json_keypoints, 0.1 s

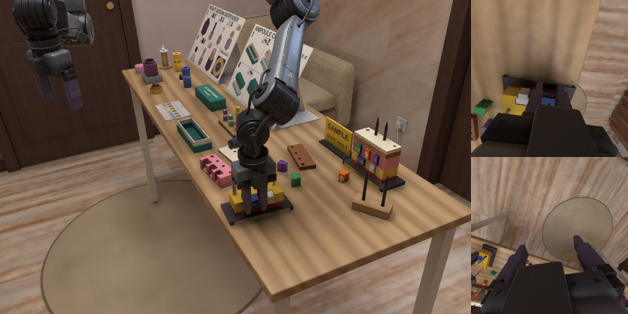R 390 42 1110, 0 0 -100, 0 -100 0, 94. L 256 496 869, 0 0 -100, 77 -63 0, 28. Base. Camera 937 906 1481, -71 -48 -51, -53 84 -5
{"right": {"points": [389.8, 42.5, 1229.7, 389.8, 99.5, 1109.7, 389.8, -14.5, 1109.7]}, "left": {"points": [256.2, 496.3, 989.4, 274.1, 481.2, 869.3, 237.3, 511.2, 869.4]}, "base": [0.0, 0.0, 0.000]}

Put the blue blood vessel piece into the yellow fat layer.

{"right": {"points": [389.5, 42.3, 1229.6, 389.6, 99.3, 1109.6, 389.6, -14.7, 1109.6]}, "left": {"points": [256.2, 496.2, 988.3, 278.0, 478.0, 868.2, 233.5, 514.4, 868.3]}, "base": [0.2, -0.1, 0.000]}
